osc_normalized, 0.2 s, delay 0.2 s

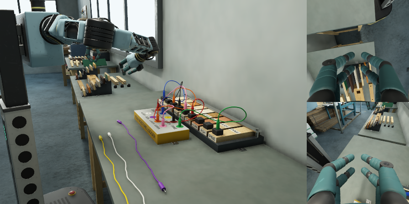R 378 -207 234, -8 85 -53, 100 10 0, 14, tips 19 -15 131, 19 15 131, -19 16 131, -19 -15 131. L 443 364 228, -4 -8 -100, -91 42 0, 14, tips 19 15 131, 19 -15 131, -19 -15 131, -19 15 131. Base. Camera -234 -1320 419, 55 79 -27, 82 -57 -2

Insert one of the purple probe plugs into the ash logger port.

[0.001, 0.002, -0.006, 0.000, 0.000, 0.000, 0.75, 0.000, 0.000, 0.000, 0.000, 0.000, 0.000, 0.000, 0.000, 0.000, 0.000, 0.000, 0.000, 0.000, 0.000, 0.000, 0.000, 0.000, 0.000, 0.76, 0.000, 0.000, 0.000, 0.000, 0.000, 0.000, 0.000, 0.000, 0.000, 0.000, 0.000, 0.000, 0.000, 0.000, 0.000]
